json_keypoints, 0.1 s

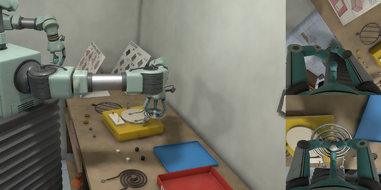R 526 -418 129, 0 0 -100, -90 -43 0, 15, tips 0 -16 132, 14 8 132, -13 7 132. L 536 215 239, 26 0 -97, 68 -71 18, 10, tips 0 -1 147, 16 -9 108, -17 -9 108. Base. Camera -585 -945 756, 81 44 -40, 50 -86 8
{"right": {"points": [526.2, -417.4, 248.8, 542.2, -410.5, 128.8, 510.6, -425.5, 128.8], "thumb": [0.0, -15.5, 131.7], "index": [13.8, 7.9, 131.8], "middle": [-13.2, 7.2, 132.1]}, "left": {"points": [505.4, 215.7, 354.7, 546.2, 205.0, 241.4, 525.9, 226.0, 236.0], "thumb": [0.0, -0.5, 146.7], "index": [16.3, -9.5, 108.5], "middle": [-16.8, -9.4, 107.9]}, "base": [0.0, 0.0, 0.000]}

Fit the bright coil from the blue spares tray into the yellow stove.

{"right": {"points": [539.3, -360.8, 263.3, 548.3, -355.4, 143.3, 530.1, -364.5, 143.2], "thumb": [0.0, -4.9, 124.7], "index": [-1.6, -0.9, 120.0], "middle": [2.2, -1.3, 119.8]}, "left": {"points": [505.4, 215.9, 354.7, 546.2, 205.2, 241.4, 525.8, 226.2, 236.0], "thumb": [0.0, -0.6, 146.5], "index": [16.2, -9.5, 108.8], "middle": [-16.9, -9.4, 107.8]}}
